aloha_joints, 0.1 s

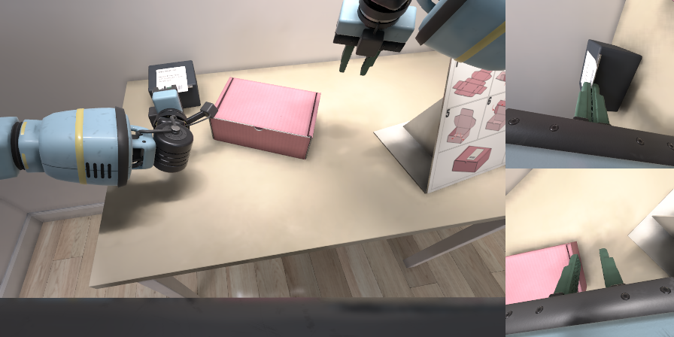R joints 114 31 -72 83 67 -97 63, 642 -205 979, 30 -8 -95, -26 -96 0, 30. L joints 108 31 -110 97 -7 -79 23, 682 195 881, 96 22 -17, -17 -4 -99, 0. Torso joints 385. Base. Head 0 56. Camera 193 0 1275, 56 0 -83, 0 -100 0
[1.879, 0.545, -1.922, 1.686, -0.125, -1.386, 0.401, 0.00, 1.986, 0.538, -1.251, 1.446, 1.174, -1.700, 1.091, 0.28, 0.385, 0.000, 0.000, 0.000, -0.001, 0.976]

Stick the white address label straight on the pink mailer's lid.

[1.892, 0.556, -1.913, 1.718, -0.105, -1.397, 0.382, 0.00, 1.976, 0.515, -1.256, 1.442, 1.162, -1.695, 1.110, 0.28, 0.385, 0.000, 0.000, 0.000, 0.001, 0.977]
